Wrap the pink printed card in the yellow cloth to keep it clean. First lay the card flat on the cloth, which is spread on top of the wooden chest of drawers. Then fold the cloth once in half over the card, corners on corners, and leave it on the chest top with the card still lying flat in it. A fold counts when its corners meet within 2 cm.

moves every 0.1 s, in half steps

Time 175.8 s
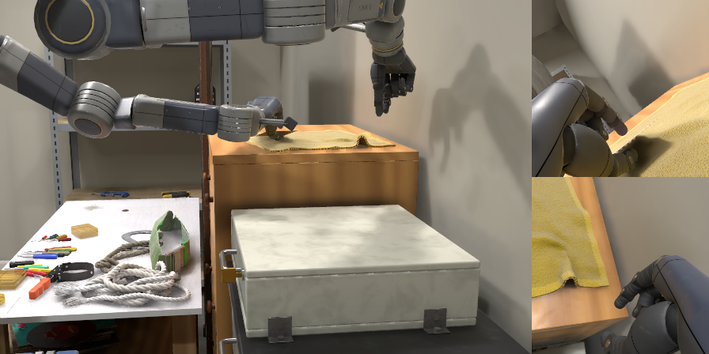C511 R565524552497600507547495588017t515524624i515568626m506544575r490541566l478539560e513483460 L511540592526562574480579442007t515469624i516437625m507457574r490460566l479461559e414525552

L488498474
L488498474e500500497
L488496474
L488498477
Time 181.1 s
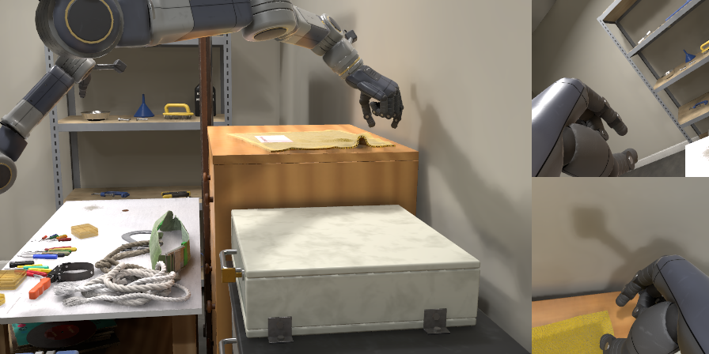C511 R570533574516594532590499456021t515522624i515572626m506544575r490541566l478539560e503478497 L382517638478571567523571433007t515469624i516437625m507457574r490460566l479461559e355557553

L500500497
hold
hold
R500508500
R500518503
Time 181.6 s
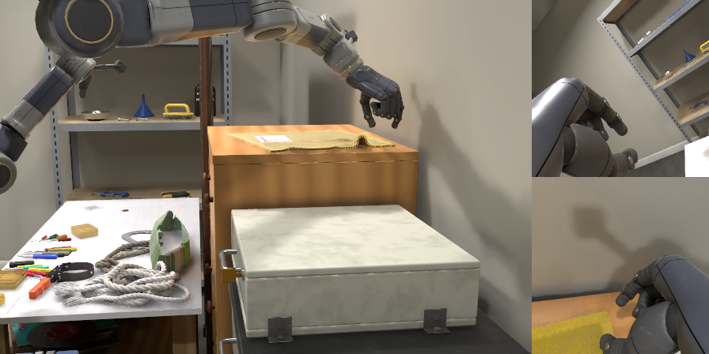C511 R570534574516594532590499456021t515522624i515572626m506544575r490541566l478539560e503479498 L382518638478571567523571433007t515469624i516437625m507457574r490460566l479461559e355557553

R499530507500498500500
R502536507
R501536506
R499528502 L498498499
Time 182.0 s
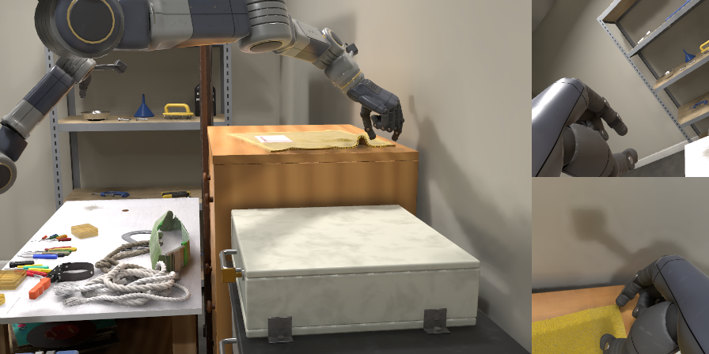C511 R571541576515594532590500457021t515522624i515572626m506544575r490541566l478539560e502484501 L382518638478571567523571433007t515469624i516437625m507457574r490460566l479461559e355557553

R498520499
R498512499
hold
hold
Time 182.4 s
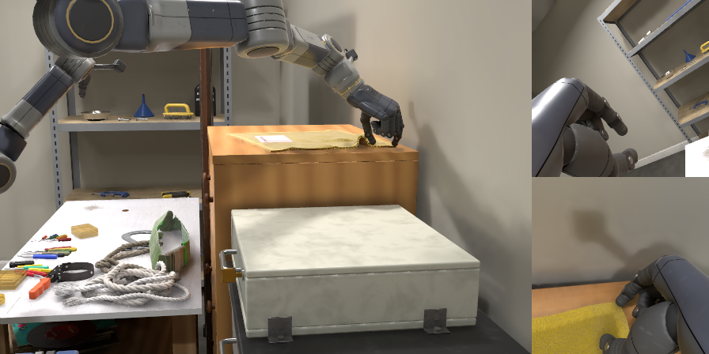C511 R571543576516593532590499457021t515522624i515572626m506544575r490541566l478539560e501486502 L382517637478571567523571433007t515469624i516437625m507457574r490460566l479461559e355557553

R497508500
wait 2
R494508501i501501499
R492506501i501499499
R489506501t500506499i501491499m500500499r500500499l501500499
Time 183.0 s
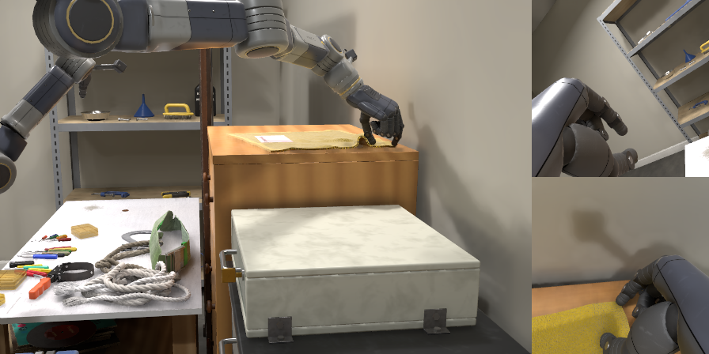C511 R570543576516593532590499457020t515523624i516572625m506544575r490541566l478539560e501486502 L382518638478571567523571433007t515469624i516437625m507457574r490460566l479461559e356557553

R487506503t500513497i501484497m500500497r500500497l501500497
R489506504t501519495i502479494
R490506502t501517495i502484495m500500497r500500497l501500497
R493504499t500512497i501490497m500500497r500500497l501500498
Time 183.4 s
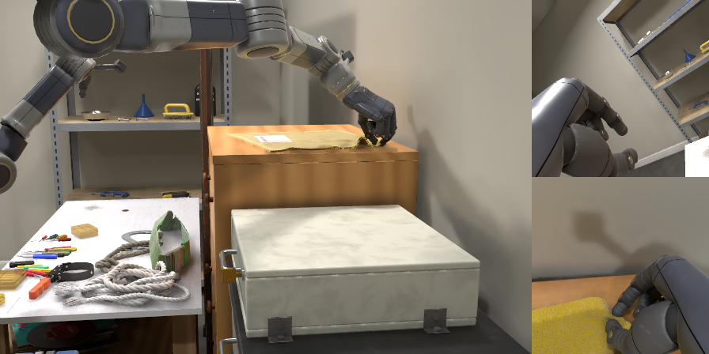C511 R569544577516594532590499457000t517537621i517555621m507544572r490541564l479539557e501486502 L382518638478571567523571433007t515469624i516437625m507457574r490460566l479461559e355557553

R494502498m500500497l500500498
R494504501t500510497i501490497m500500497r500500497l500500498
R494506501t501511496i502488496m500500497l500500498
R492508501t501512496m500500497r499500497l500501498
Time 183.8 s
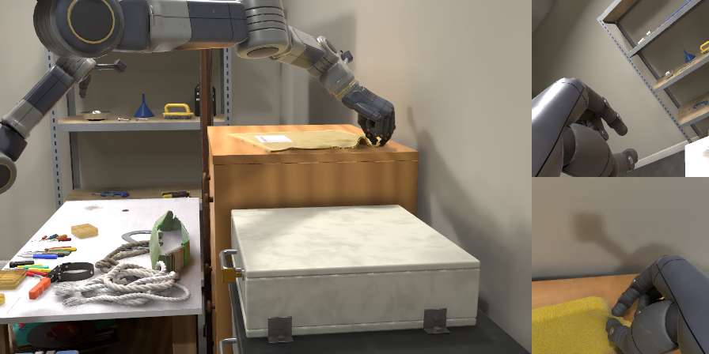C511 R568544577516593532590499457000t516538622i517555623m507544568r491540560l479539554e501486502 L382517638478571567523571433007t515469624i516437625m507457574r490460566l479461559e356557553

Rt501513496i502487496m500500497l500501498
R493510502i502487495m500500497r500501498
R493510502t501514496i503486495r500501498l500501499
Rt501514495i503485494m500501498l500501499
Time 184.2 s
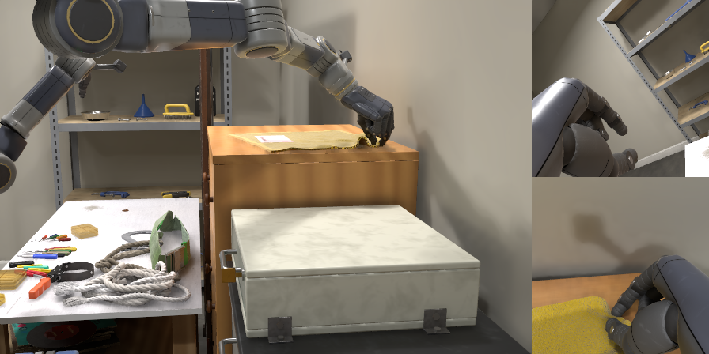C511 R568544577516593532590499457000t516539622i517555623m507544564r490541557l479541552e501486502 L382517637478571567523571433007t515469624i516437625m507457574r490460566l479461559e356557553

Rt501514495r500501499
Rt500515494i501484493l500501499
Rr500502499
Ri502484494
hold
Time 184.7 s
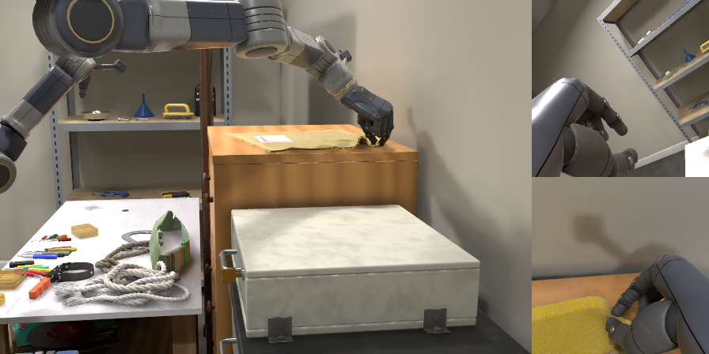C511 R568544578516593532590499457000t516539622i516555624m507545563r490543556l478542551e501486502 L382517638478571567523571433007t515469624i516437625m507457574r490460566l479461559e355556553

hold
Ri503483493
Rt501516494
hold
R498500499500500500500
Re497514503
R498502499499498502500e497530500
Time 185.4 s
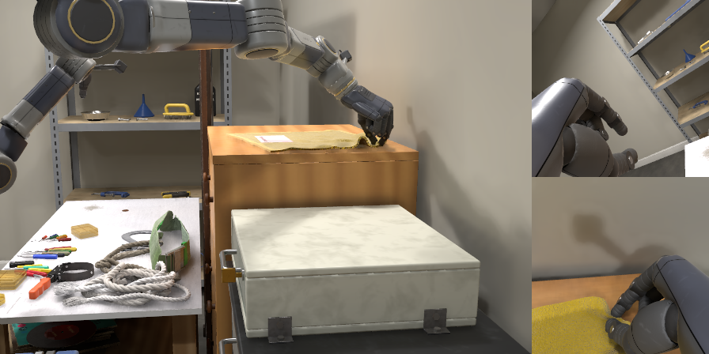C511 R568544578516593532590499457000t516539623i516555624m507545563r490543556l478542551e501486502 L382518638477571567523571433007t515469624i516437625m507457574r490460566l479461559e355557553

R497500497i503483493e498536499
R498502496500500500500e497532503
Re495534503
R497500497t501517493e492536504
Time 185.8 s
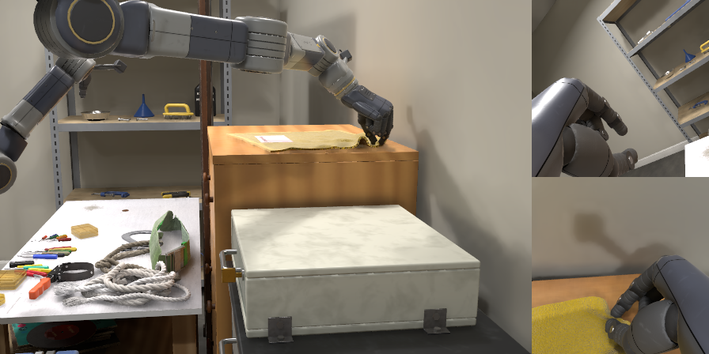C511 R568544578516594532591499458000t516538623i516555624m507545563r490543556l478542551e501493502 L382517638478571567523571433007t515469624i516437625m507457574r490460566l479461559e355557553

Re491532508
Rt501518493i503483492e490530510
Re488528508
Re485526511
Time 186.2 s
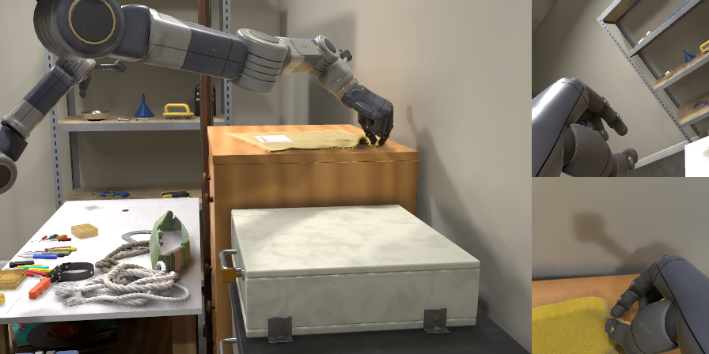C511 R568544578516594532591499458000t516538623i516555624m507545563r490543556l478542551e499500502 L382517638478571567523571433007t515469624i516437625m507457574r490460566l479461559e356557553

Re484526513
Re483526514
R498500496e483524514
Re482520516
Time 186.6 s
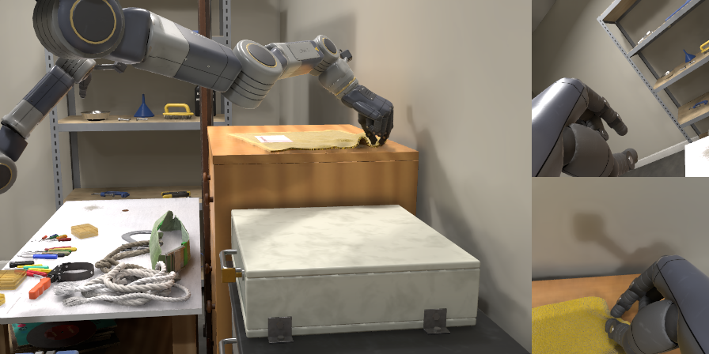C511 R568544578515594532591499458000t516538623i516555624m507545563r490543556l478542551e497506504 L382518638478571567523571433007t515469624i516437625m507457574r490460566l479461559e356557553

Re480518518
Re479516519
Re479514519
Re479512519
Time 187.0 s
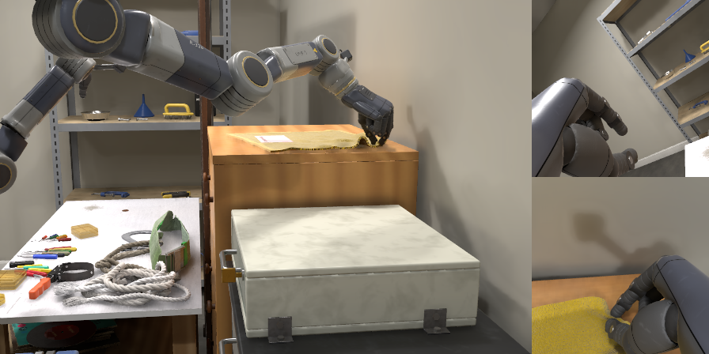C511 R568544578515594531591499458000t516538623i517555624m507545563r490543556l478542551e492510507 L382518638478571567523571433007t515469624i516437625m507457574r490460566l479461559e355556553

Re478510521
Re478506521
Re478504521
hold
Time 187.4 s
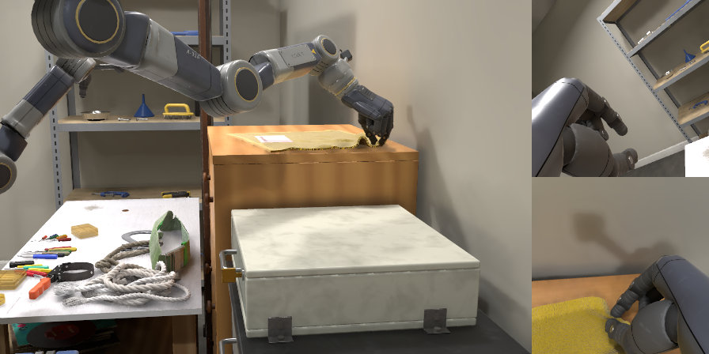C511 R568544578515594531591499458000t516538623i517555624m507545563r490543556l478542551e488512511 L382517638478571567523571433007t515469624i516437625m507457574r490460566l479461559e355556553

R494500498e487502513
R491492498
R491474498498498499500
R488456493495492496500
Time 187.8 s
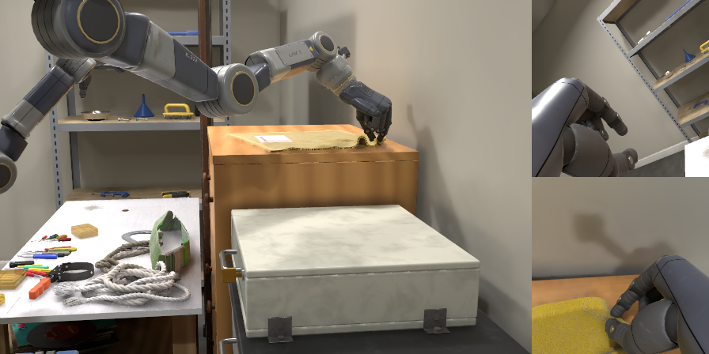C511 R567540578516594530591498459000t516538623i517555624m507545563r490543556l478542551e486513513 L382518638477571567523571433007t515469624i516437625m507457574r490460566l479461559e355557553

R477446487492484494500
R467444481486476491500
R461440478485470487500
R455442476483468486500
